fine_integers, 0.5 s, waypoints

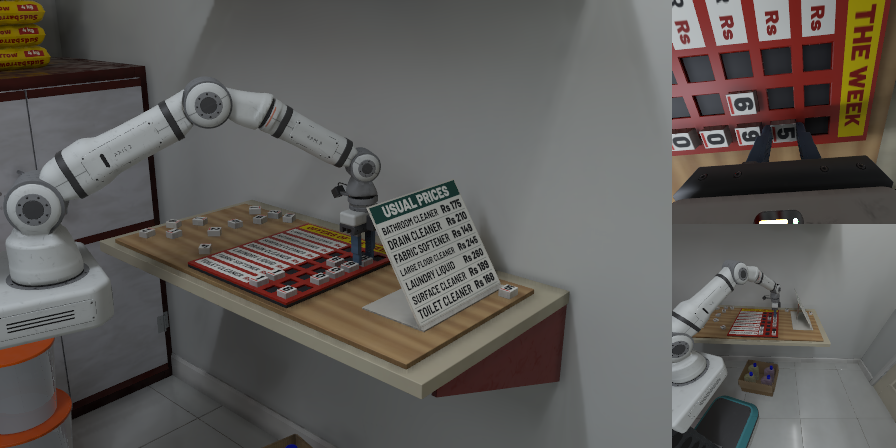R 728 -191 902, 1 0 -100, 96 27 1, 33. Base. Camera -110 -1522 1501, 47 82 -31, 86 -50 -1
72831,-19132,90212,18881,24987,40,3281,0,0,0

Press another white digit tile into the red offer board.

72850,-19134,90377,18883,24988,44,4781,-9,0,0
